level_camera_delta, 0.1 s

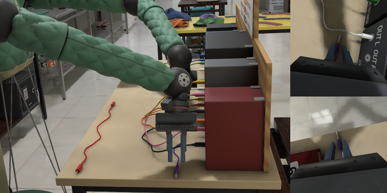R 50 528 1019, -7 87 -49, -99 0 13, 23. L 113 528 1525, 8 86 50, 99 0 -17, 23. Base. Camera 567, -2 32 95, 100 7 0

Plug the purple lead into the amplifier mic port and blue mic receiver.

R500521500500500500500 L500521500499500500500 B500500500
